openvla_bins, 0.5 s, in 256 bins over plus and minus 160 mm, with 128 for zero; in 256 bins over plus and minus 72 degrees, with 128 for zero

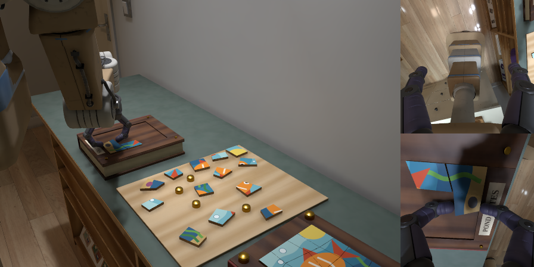R -259 31 1088, 0 88 48, -82 28 -50, 36, tips 0 -27 131, 0 26 131. L -501 -105 753, 3 90 44, 96 -14 23, 126, tips 0 75 146, 0 -74 147. Base. Camera 551, -3 -90 -44

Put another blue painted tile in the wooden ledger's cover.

136 124 116 128 144 136 93 128 124 128 128 132 128 128 128 128 128 128 128 255 128 128 128 128 128 128 128 128 128
